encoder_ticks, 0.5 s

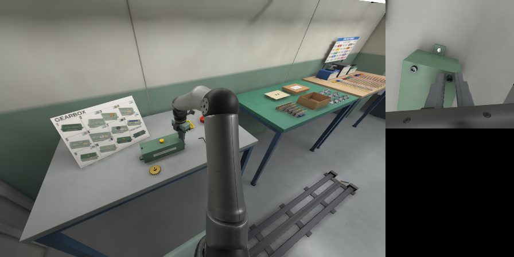R joints 27 34 23 89 -15 60 -110, 592 -103 95, 0 0 -100, -94 -34 0, 16. Torso joints 486. Base. Camera 10 112 650, 70 -35 -62, -45 -90 0
2352,2439,2312,3065,1879,2725,802,16,486,0,0,2048

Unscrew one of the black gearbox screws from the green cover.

2233,2419,2138,3068,1993,2709,1483,16,486,0,0,2048
